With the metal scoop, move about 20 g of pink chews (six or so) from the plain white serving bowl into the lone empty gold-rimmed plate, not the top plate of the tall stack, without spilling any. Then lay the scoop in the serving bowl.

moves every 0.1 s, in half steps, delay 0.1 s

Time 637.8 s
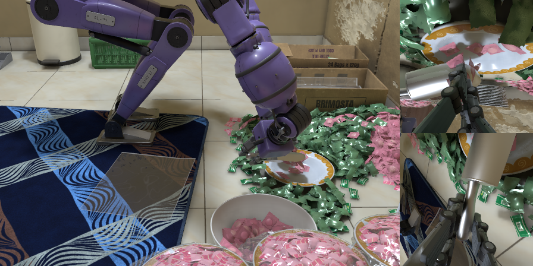C528 R541659509473576559518564425019e513544498 L572664537527562426580527553000e531559628

hold
hold
hold
hold
hold
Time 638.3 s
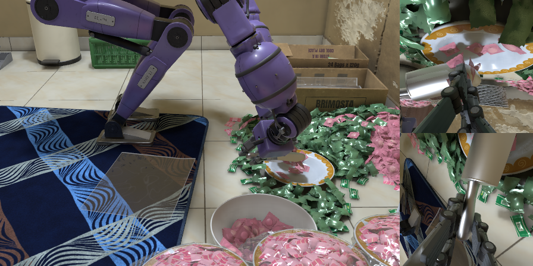C528 R541659509473576559518564425019e513544498 L572664537527562426580527553000e531559628

hold
hold
hold
hold
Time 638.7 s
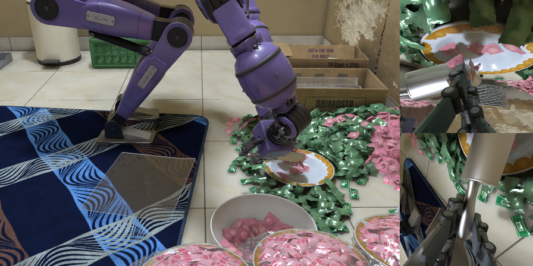C528 R541659509473576559518564425019e513544498 L572664537527562426580527553000e531559628

hold
hold
hold
hold
